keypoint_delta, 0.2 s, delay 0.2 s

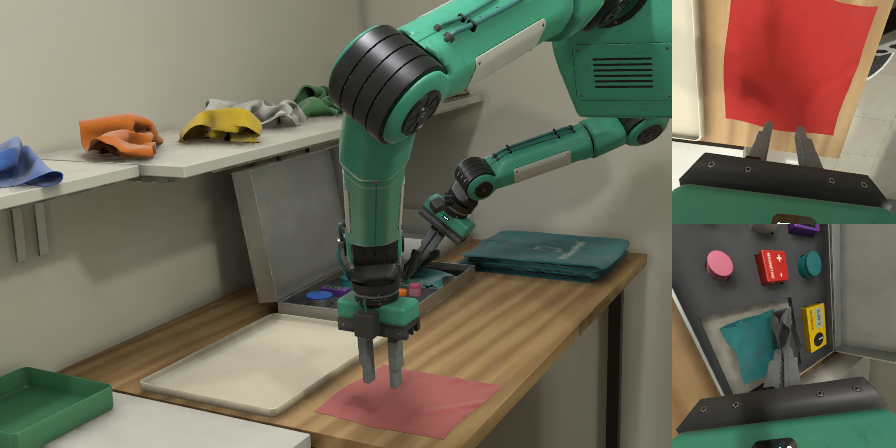R 170 510 2003, -52 81 27, -71 -59 39, 3. L 46 516 1304, 3 100 6, 85 0 -52, 34. Base. Camera 585, -1 21 98, 100 4 0

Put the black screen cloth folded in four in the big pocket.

R521519490487490506495494502 L500500500 B500500500
